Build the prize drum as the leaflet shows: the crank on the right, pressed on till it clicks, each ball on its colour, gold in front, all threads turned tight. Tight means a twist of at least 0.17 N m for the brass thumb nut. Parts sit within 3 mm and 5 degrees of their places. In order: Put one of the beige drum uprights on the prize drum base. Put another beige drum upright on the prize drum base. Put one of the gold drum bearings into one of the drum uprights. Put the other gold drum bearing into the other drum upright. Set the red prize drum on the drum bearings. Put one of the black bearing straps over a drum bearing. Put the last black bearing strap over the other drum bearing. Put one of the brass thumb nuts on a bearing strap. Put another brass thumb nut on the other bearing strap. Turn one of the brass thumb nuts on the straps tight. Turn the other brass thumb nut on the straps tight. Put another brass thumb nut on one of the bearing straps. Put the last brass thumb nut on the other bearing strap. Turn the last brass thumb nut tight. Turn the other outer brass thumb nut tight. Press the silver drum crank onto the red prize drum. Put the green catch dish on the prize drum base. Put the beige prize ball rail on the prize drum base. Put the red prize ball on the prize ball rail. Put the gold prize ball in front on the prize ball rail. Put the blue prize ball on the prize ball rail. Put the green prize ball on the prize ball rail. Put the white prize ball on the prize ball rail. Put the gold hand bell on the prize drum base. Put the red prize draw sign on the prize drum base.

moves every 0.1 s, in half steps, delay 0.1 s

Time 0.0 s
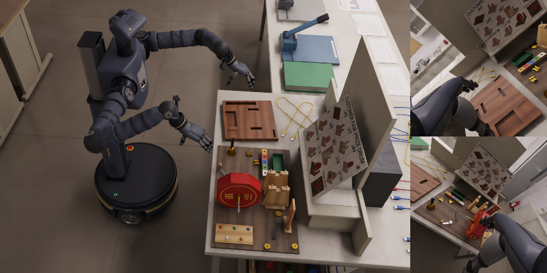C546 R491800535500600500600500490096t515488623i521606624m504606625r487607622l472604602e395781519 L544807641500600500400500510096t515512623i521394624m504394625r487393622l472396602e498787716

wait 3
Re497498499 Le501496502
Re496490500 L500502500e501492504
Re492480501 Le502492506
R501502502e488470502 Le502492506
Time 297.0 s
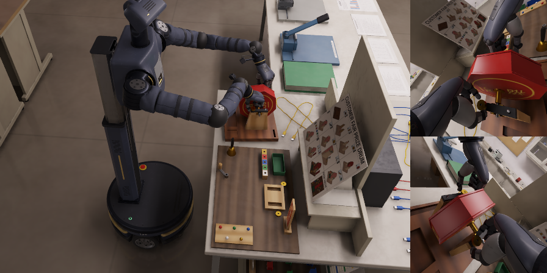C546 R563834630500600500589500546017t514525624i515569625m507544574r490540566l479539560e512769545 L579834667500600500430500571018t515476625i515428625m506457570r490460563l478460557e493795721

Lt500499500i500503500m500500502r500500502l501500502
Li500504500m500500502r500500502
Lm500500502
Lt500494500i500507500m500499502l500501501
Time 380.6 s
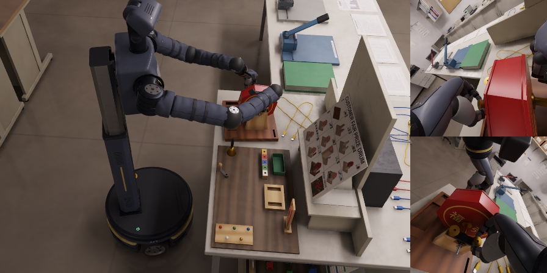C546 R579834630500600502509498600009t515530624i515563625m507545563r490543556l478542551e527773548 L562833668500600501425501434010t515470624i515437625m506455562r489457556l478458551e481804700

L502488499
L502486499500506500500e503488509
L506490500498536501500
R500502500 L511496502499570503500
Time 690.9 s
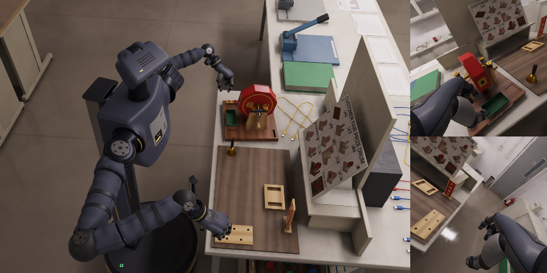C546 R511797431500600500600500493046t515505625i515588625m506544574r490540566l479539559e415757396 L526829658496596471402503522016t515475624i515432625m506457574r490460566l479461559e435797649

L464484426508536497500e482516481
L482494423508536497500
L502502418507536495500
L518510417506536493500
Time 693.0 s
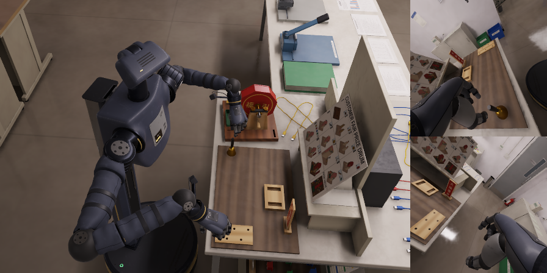C546 R511797431500600500600500493046t515505625i515588625m506544574r490540566l479539559e415757396 L537837590500600500473500596019t515477625i515430625m506457574r490460566l479461559e466801653

L500522500
L500536500498500501500
L500546500
L500546500
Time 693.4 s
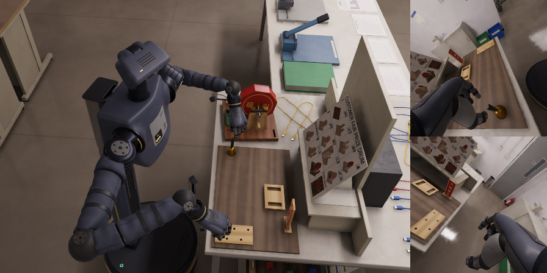C546 R511797431500600500600500493046t515505625i515588625m506544574r490540566l479539559e415757396 L537841590500600500473500596019t515477625i515430625m506457574r490460566l479461559e465802652

L499538498
L499524498
L500512500
L498506501
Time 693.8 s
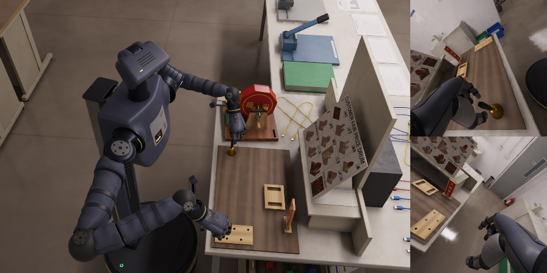C546 R511797431500600500600500493046t515505625i515588625m506544574r490540566l479539559e415757396 L537850589500600500473500596019t515477625i515430625m506457574r490460566l479461559e464804650

hold
hold
hold
Lt501493500i500504500
hold
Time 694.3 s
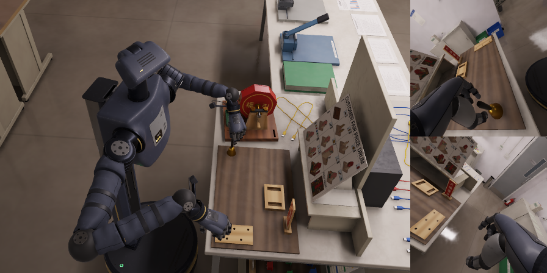C546 R511797431500600500600500493046t515505625i515588625m506544574r490540566l479539559e415757396 L537850589500600500473500596019t515477625i515430625m506457574r490460566l479461559e463805650

Lt500493500i500504500
Lt500495500i500504500
Lt500496500i500504500
Lt500495500i500504500
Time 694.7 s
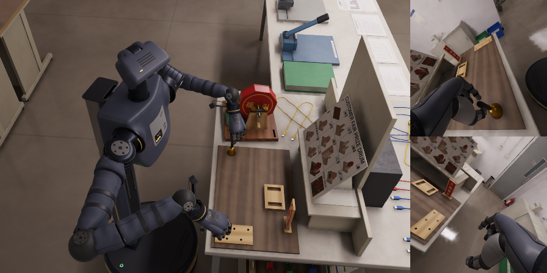C546 R511797431500600500600500493046t515505625i515588625m506544574r490540566l479539559e415757396 L537850589500600500473500596008t515469625i515435625m506457574r490460566l479461559e463805650

Lt500495500i500504500
Lt499495500i500505500
Lt500499500i500501500
Lt501494497i501505498m500500499r500500499
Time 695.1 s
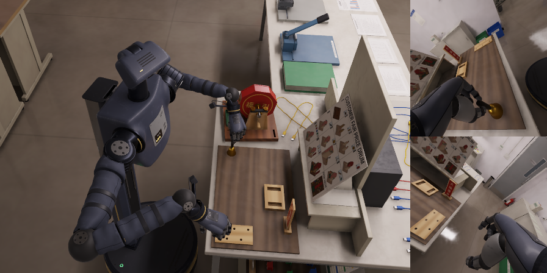C546 R511797431500600500600500493046t515505625i515588625m506544574r490540566l479539559e415757396 L537850589500600500473500596004t515466625i515438626m506457574r490460566l479461559e463805650

Lt502488495i502510496m500500497r500500497l500500497
Lt501484494i502514495l501500497
Li502513496m500500497r500500497
Lt501486496m500500497r500500497l501499498
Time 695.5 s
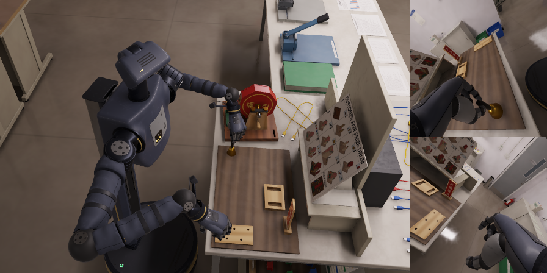C546 R511797431500600500600500493046t515505625i515588625m506544574r490540566l479539559e415757396 L537851589500600500473500596002t515464624i516439625m506456572r490460563l479460557e463805650

Lm500500497l500500498
Lm500500497r500500497l500500498
Lm500500497r500500497l500500498
L500496500
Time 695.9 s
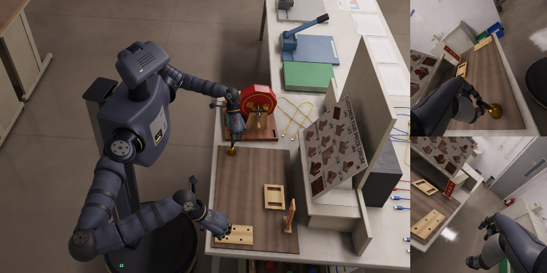C546 R511797431500600500600500493046t515505625i515588625m506544574r490540566l479539559e415757396 L537850589500600500473500596002t515464624i516439625m507456568r490460560l479460555e463805650

L500492500m500500497r500499497l500499498
L501478502
L501458504m500500497l500499498
L501448515
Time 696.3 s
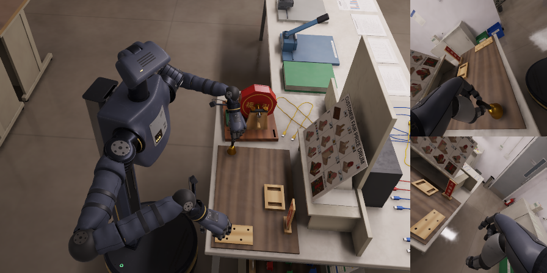C546 R511797431500600500600500493046t515505625i515588625m506544574r490540566l479539559e415757396 L537847590500600500473500596002t515464624i516439625m507456565r490459557l478459552e464804650

L504452533500498500500m500499498r499499499l500499499
L506468557501494502500
L509492582501492502500
L507510593500490500500t502487495r500498499
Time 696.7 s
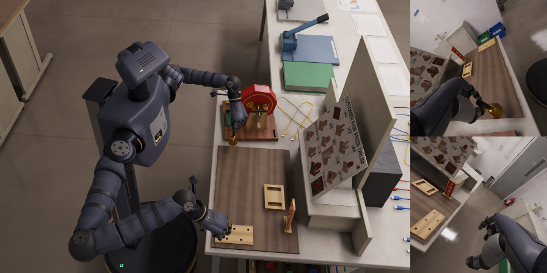C546 R511797431500600500600500493046t515505625i515588625m506544574r490540566l479539559e415757396 L538838599500600500470500595002t515464624i516439625m507455563r490458556l478458551e463800653

L504518592500490500500
L503518576500492500500
L502514551500494500500
L502508529
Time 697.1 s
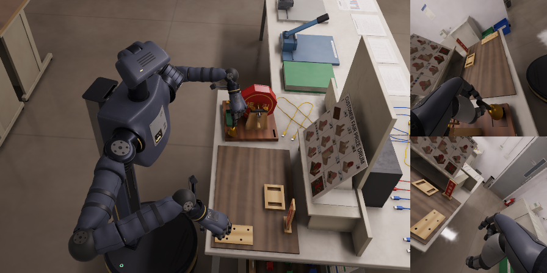C546 R511797431500600500600500493046t515505625i515588625m506544574r490540566l479539559e415757396 L539842618500600499463501593002t515464624i516439625m507455562r490457556l478458551e456800653

hold
L501500502
hold
hold
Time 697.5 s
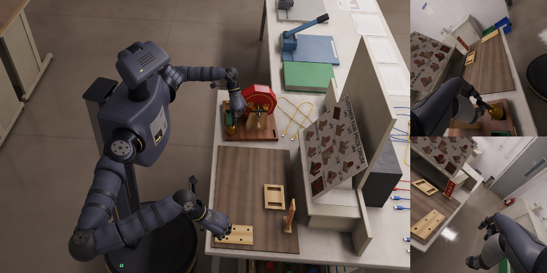C546 R511797431500600500600500493046t515505625i515588625m506544574r490540566l479539559e415757396 L539843620500600499463501593002t515464624i516439625m507455562r490457556l478458551e455800653

hold
L498502501498500501500
L499508503496500500500
L500510504495500498500
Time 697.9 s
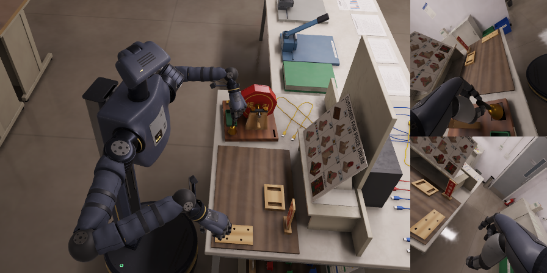C546 R511797431500600500600500493046t515505625i515588625m506544574r490540566l479539559e415757396 L539844620500600498463502593002t515464624i516439625m507455562r490457556l478458551e455801652

L500510504495500498500
L501510502
L500510500
L500508500
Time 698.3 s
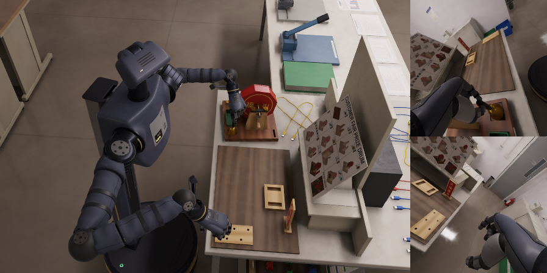C546 R511797431500600500600500493046t515505625i515588625m506544574r490540566l479539559e415757396 L539846621501600495463505593002t515464624i516439625m507455562r490457556l478458551e455802651

L500506500t503487496i502514495
L498504501
L498504501
hold
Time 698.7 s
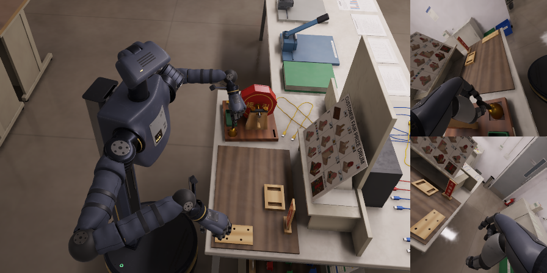C546 R511797431500600500600500493046t515505625i515588625m506544574r490540566l479539559e415757396 L539847621501600495463505593002t516464624i516439625m507455562r490457556l478458551e454802651

hold
Lt501490497i501510497
Lt500497499i500503499
Lt500501500i500499500
Lt500502500i500498500
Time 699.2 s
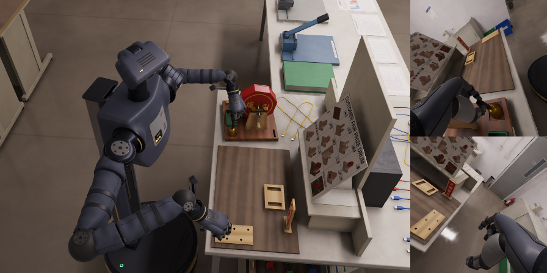C546 R511797431500600500600500493046t515505625i515588625m506544574r490540566l479539559e415757396 L539847621501600495463505593003t516465624i516439625m507455562r490457556l478458551e454802651

Lt500503500i500497500
Lt500504500i500496500
Lt500510500i500492500m500501505r500502504l501502503
Lt499509500i500495500m500501506l500501503
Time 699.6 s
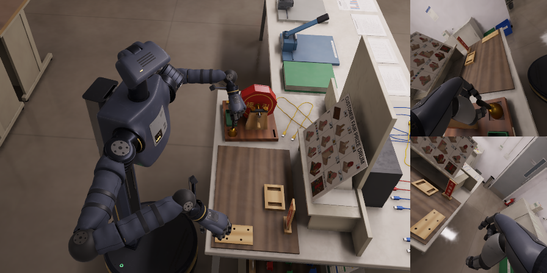C546 R511797431500600500600500493046t515505625i515588625m506544574r490540566l479539559e415757396 L539848621501600495463505593009t516469624i516434625m507455563r490457556l478458551e454802651

Lm500499507r500502507l501502505
Lm500500506r500500504l500501503
Lm500500505r500500502
Li499500500m500501504r500500502l500500502
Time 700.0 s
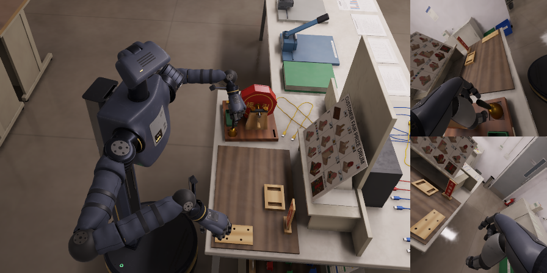C546 R511797431500600500600500493046t515505625i515588625m506544574r490540566l479539559e415757396 L539848621501600495463505593019t516476624i516430625m507456571r490459562l478460556e454802651

Lr500500502
Lr500500502
Lr500500502l501500502
Lr500501502
L499492498t500490498i501510498m499500499r500501500l501500501
L499480498t499498500i500502500m499500500r500500501
